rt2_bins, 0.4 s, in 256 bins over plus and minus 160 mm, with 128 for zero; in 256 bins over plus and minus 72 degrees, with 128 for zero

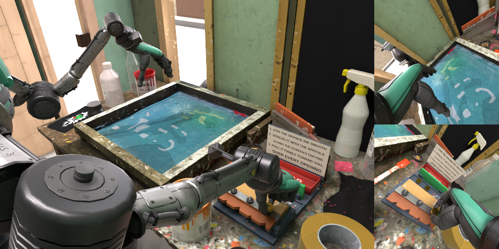R 526 -401 78, -1 1 -100, 98 21 -1, 7, tips 15 32 123, 17 63 126, 7 44 63, -10 42 56, -22 42 51. L 556 125 234, 0 0 -100, -100 0 0, 96, tips 15 12 123, 21 -106 124, 4 -106 125, -13 -107 122, -28 -104 102. Base. Camera 118 -705 597, 48 72 -51, 81 -58 -7

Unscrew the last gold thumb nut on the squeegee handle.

0 128 128 127 128 127 181 255 128 128 128 128 128 128 128 128 128 128 128 128 128 128 128 128 128 128 128 128 128 0 128 128 128 128 128 128 128 128 128 128 128 128 128 128 128 128 128 128
